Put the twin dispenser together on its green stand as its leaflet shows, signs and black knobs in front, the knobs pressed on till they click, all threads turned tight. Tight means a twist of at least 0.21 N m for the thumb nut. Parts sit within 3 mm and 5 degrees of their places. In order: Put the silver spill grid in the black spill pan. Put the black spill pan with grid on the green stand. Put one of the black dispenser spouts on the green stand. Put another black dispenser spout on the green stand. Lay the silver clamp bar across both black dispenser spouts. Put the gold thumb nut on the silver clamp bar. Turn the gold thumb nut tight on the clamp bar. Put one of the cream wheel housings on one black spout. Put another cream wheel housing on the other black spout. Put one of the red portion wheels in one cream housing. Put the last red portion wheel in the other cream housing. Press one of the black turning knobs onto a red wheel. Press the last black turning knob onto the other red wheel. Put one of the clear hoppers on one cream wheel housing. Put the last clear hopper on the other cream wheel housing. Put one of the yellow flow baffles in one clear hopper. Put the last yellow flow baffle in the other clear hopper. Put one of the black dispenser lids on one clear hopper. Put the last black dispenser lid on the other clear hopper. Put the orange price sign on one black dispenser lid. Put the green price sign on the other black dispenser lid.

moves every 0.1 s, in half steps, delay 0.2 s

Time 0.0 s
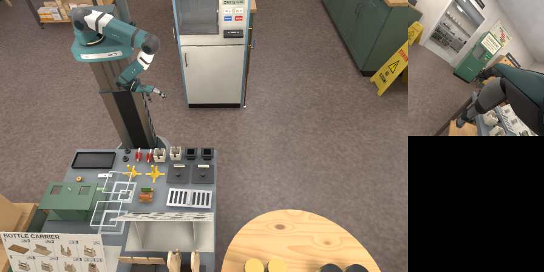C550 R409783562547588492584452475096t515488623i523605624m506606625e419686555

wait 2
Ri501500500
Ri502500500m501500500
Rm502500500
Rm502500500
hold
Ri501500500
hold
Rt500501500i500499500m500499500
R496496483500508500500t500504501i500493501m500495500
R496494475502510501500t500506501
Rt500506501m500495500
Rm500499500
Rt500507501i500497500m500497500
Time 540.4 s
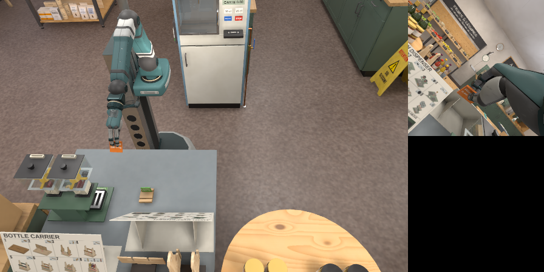C550 R393720426488585448506449414001t515539624i524554625m507554625e399657560

B486500500
B475500500
R494500500500500500500 B465500501
B455500501
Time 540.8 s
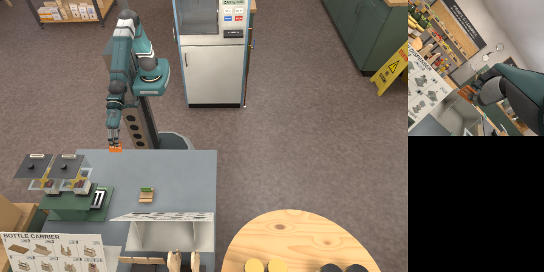C550 R391720426488585448506449414001t515539624i524554625m507554625e397657560

B447500502
B440500502
B435500502
B431500502
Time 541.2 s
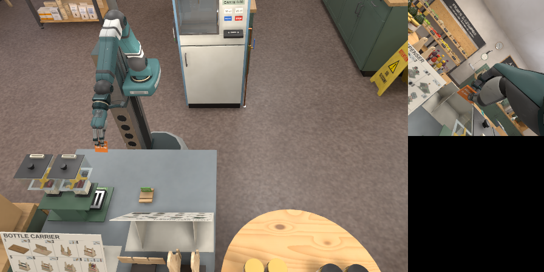C550 R374720427488585448506449414001t515539624i524554625m507554625e379657560

B429500502
B428500502
B429500502
B432500502
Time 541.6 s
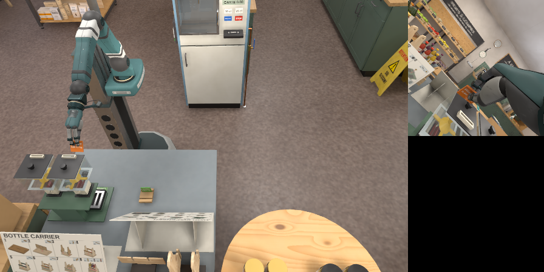C550 R347720428489585448507449414001t515539624i524554625m507554625e352657562

B437500501
B443500501
B450500501
B458500501
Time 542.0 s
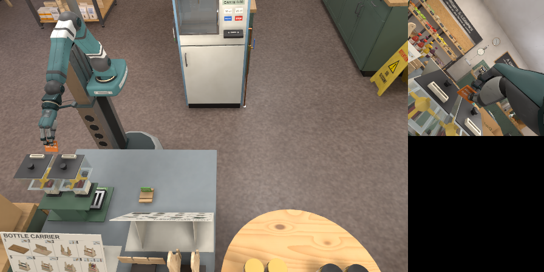C550 R319720429489585448507449414001t515539624i524554625m507554625e324657563

B468500501
B479500501
B489500500
Rt502510497
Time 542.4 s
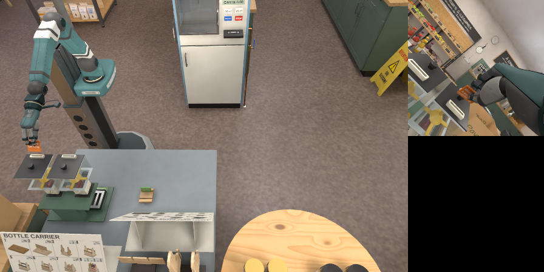C550 R302720430489585448507449414001t515539624i524554625m507554625e306657564

hold
hold
hold
R500524500498500499500
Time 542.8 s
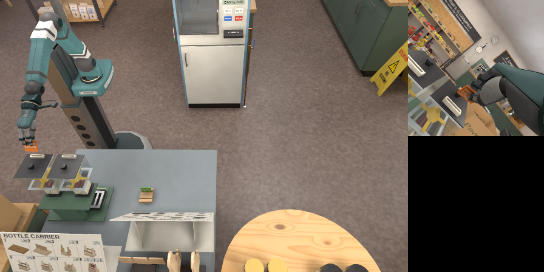C550 R299720430489585448507449414001t515539624i524554625m507554625e303657564

R501546498500502497500
R503540497
hold
hold
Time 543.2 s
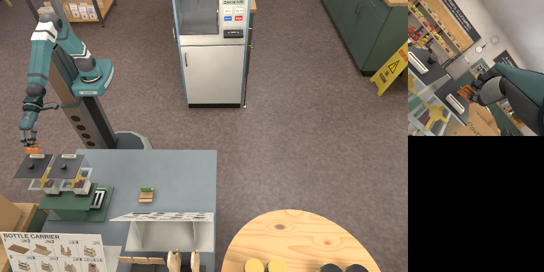C550 R299723430489585448507448415001t515539624i524554625m507554625e303658562

hold
R500500500500500500500
hold
hold
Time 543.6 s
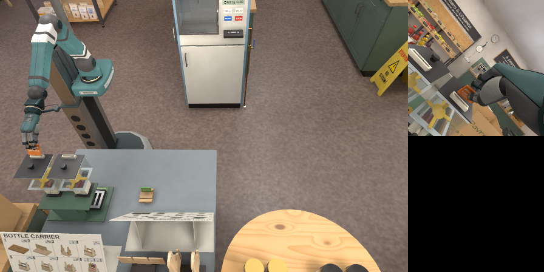C550 R300727430490585448506449414001t515539624i524554625m507554625e303658561

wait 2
R500504500
R500508500499500502500
R502510501
R502508504
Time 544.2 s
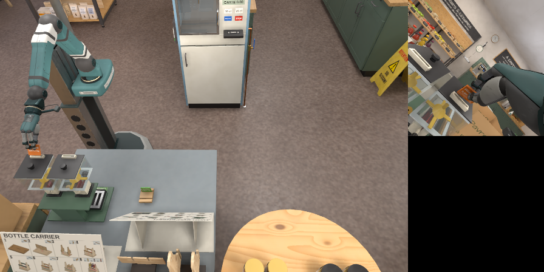C550 R299727430490585448506449414001t515539624i524554625m507554625e303658561

R503504503
R504502501501500498500
R502502501501502493500
R497504503499506489500
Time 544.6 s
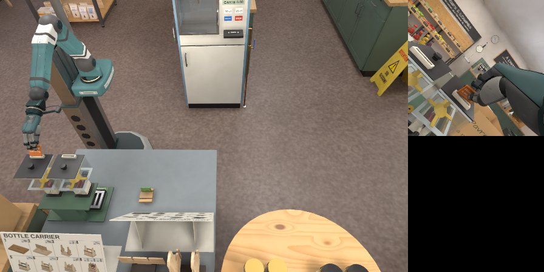C550 R300728430490585448507448415001t515539624i524554625m507554625e303658561

R495504503498508485500
R494504500500508484500
R495500493515506489500
R496496486531502495500
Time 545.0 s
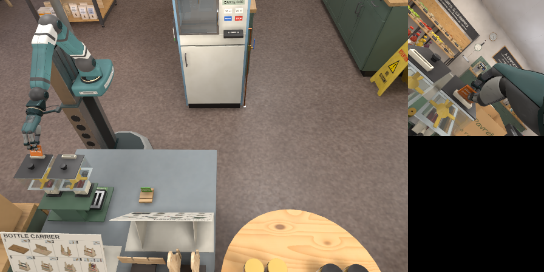C550 R300729431494585448500448415001t516539624i524554625m507554625e303658561

R497496482538500499500
R497496482538500499500
R499498483537500498500
R499498483535500499500
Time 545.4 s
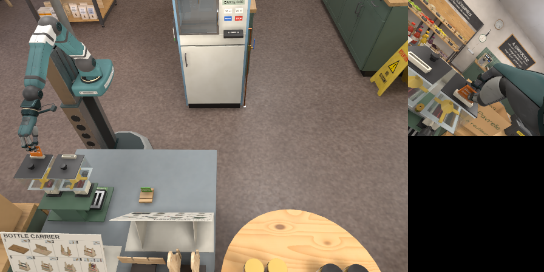C550 R299729429497593463496463407001t516539624i524554625m507554625e303660558

R499500483534500498500
R498502485531500498500
R498504490520500499500
R500504497
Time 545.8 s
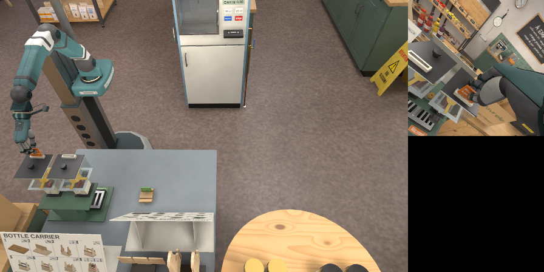C550 R299729426499599488495488401001t516539624i524554625m507554625e302665548

R502504501
R500504500500500500500
hold
hold
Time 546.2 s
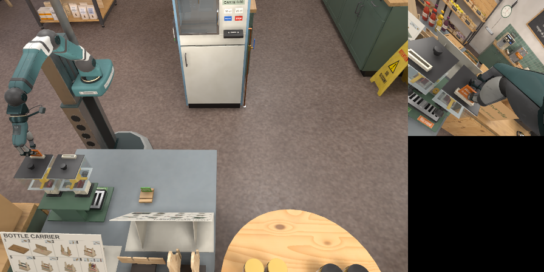C550 R299730426499600497495497400001t516539624i524554625m507554625e302668544

hold
Rt501507498i499496499m499496498
Rt500502499i500499499m500499499
Rt500499500i500501500m500501500
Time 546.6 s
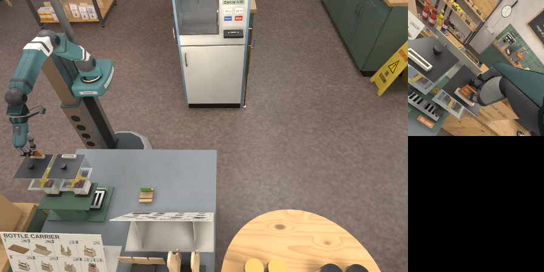C550 R299730425499600497495497400001t516539624i524554625m507554625e302669544

Rt500497500i500503500m500503500
Rt500495500i500505500m500505500
Rt500494500i500506500m500506500
Rt500497500m500504500
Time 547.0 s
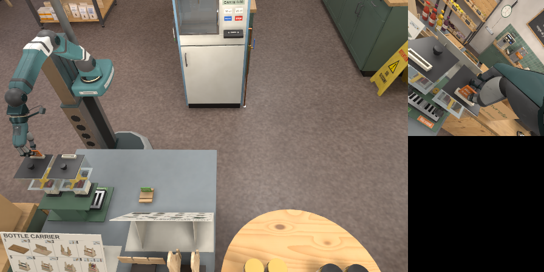C550 R299730425499600497495497400004t515537624i524556625m506556625e302669544

hold
R500494503
R500464506i499500500
R501436514t500499500i499501500m500501500
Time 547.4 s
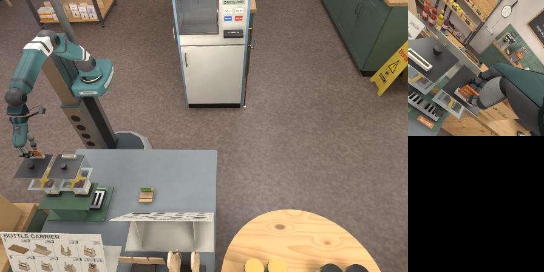C550 R299730425499600497495497400014t515532624i524562625m506561625e302669544

R502446549
R504478583
R508514597
R513540588
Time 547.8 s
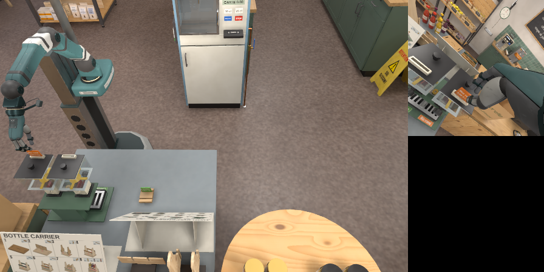C550 R299722429499600497495497400015t515532624i523562625m506562625e302665549

R519572551503498500500
R524594518504496498500
R525606498506496500500
R525608493503496500500
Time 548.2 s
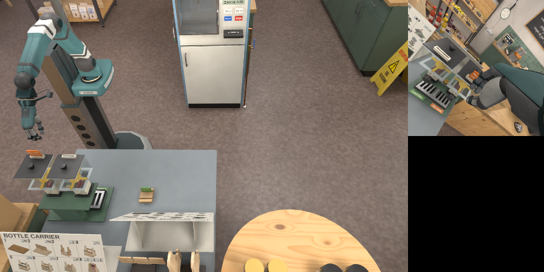C550 R301729446499600497496496400016t515531624i523563625m506562625e303657563

R525606493503496500500
R524598494501496498500
R515562495
R507524498
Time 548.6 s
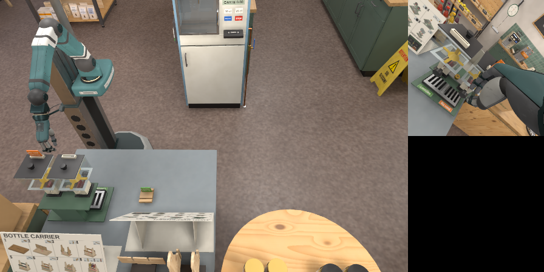C550 R306751446500600499499499400016t515531624i523563625m506562625e304661555

hold
R502498501500500500500
hold
B505500500
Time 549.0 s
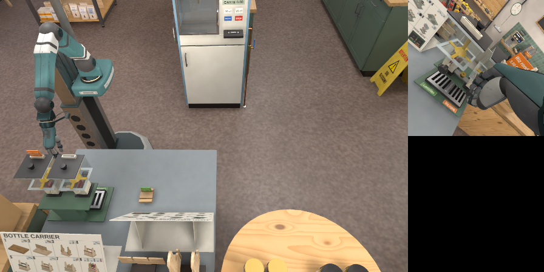C550 R308759445500600500500500400016t515531624i523563625m506562625e305663551

B514500500
B525500500
B535500499
B544500499
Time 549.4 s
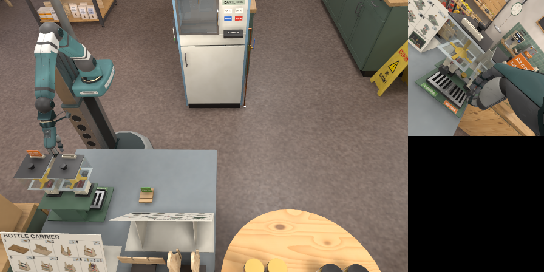C550 R309759445500600500500500400016t515531624i523563625m506562625e307663551

B552500498
B559500498
B564500498
B568500498
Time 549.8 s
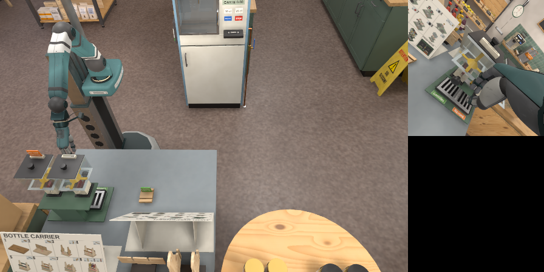C550 R327759444500600500500500400016t515531624i523563625m506562625e324663551

B571500498
B573500498
B572500498
B569500498
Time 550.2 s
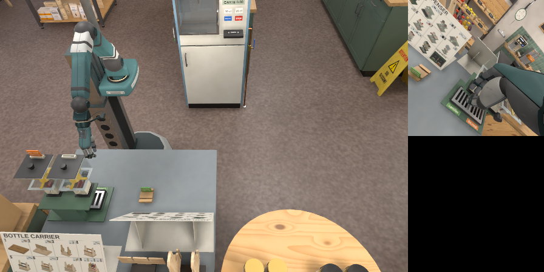C550 R354759443500600500499500400016t515531624i523563625m506562625e351663549

B565500498
B560500499
B553500499
B545500499
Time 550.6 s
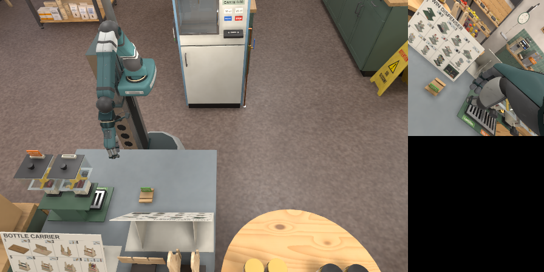C550 R382759442500600500499500400016t515531624i523563625m506562625e380663548

B536500499
R497500500 B526500499
B516500499
hold
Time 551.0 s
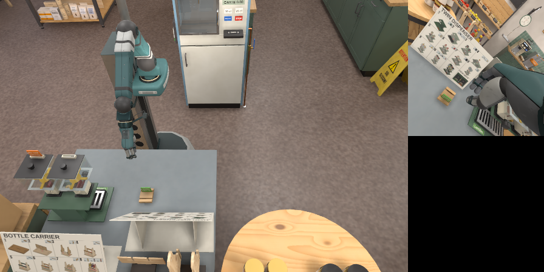C550 R401759441500600500498500400016t515531624i523563625m506562625e399663547

hold
hold
hold
hold
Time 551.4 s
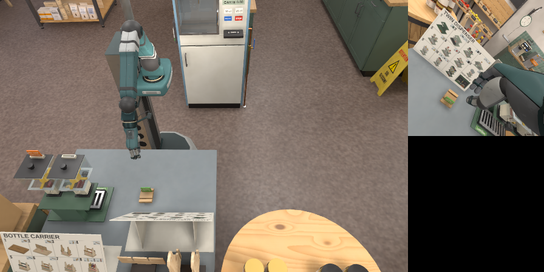C550 R405759441500600500498500400016t515531624i523563625m506562625e403663547

hold
hold
R499540492
R499582480
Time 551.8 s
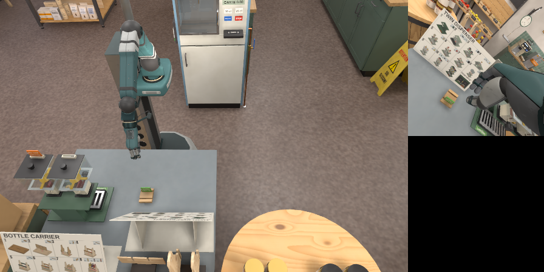C550 R405759441500600500498500400016t515531624i523563625m506562625e403663547

R497604476
R497602476
R497600479
R499600477
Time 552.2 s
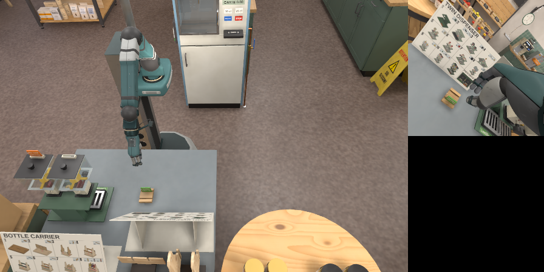C550 R405772437500600500498500400016t515531624i523563625m506562625e403669539

R499602477
R499602477
R497602479
R497594479
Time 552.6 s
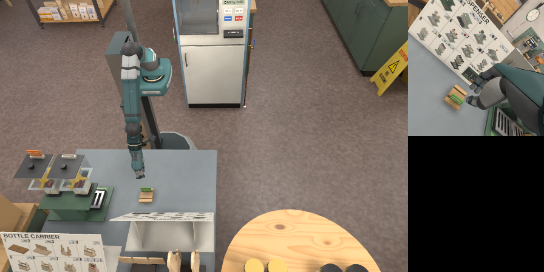C550 R404793433500600500498500400016t515531624i523563625m506562625e402681527

R498560487
R498522496
hold
R500498500500500500500
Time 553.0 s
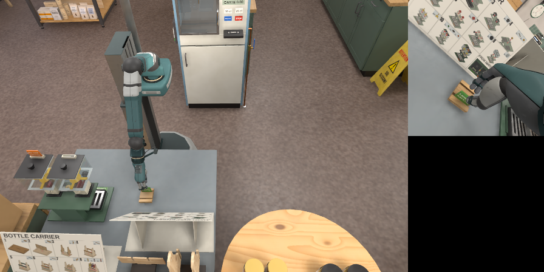C550 R404811429500600500498500400016t515531624i523563625m506562625e402694518

hold
hold
hold
R496522499
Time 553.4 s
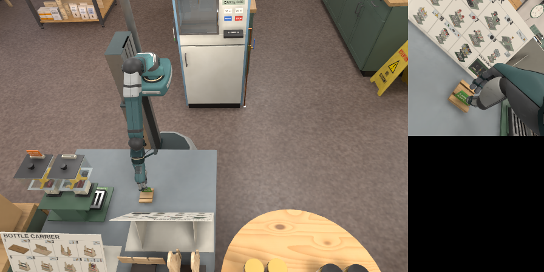C550 R404811429500600500498500400016t515531624i523563625m506562625e402694518

R494544498
R494548498
R498532499
R499514502
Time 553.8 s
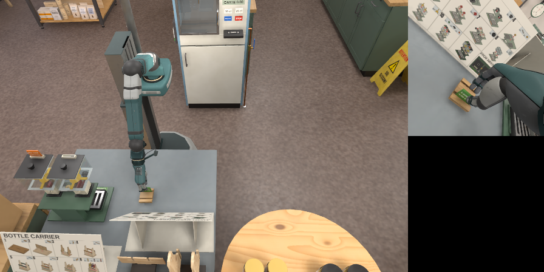C550 R403816429500600500498500400016t515531624i523563625m506562625e402697516

hold
hold
R500500500t500505500i500495500m500495500
hold
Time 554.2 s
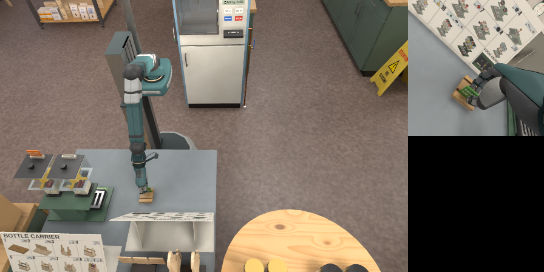C550 R403820428500600500498500400016t515531624i523563625m506562625e401700514

Rt500505500i500495500m500495500
Rt500505500i500495500m500495500
Rt500504500i500495500m500495500
Rt500505500i500494500m500495500
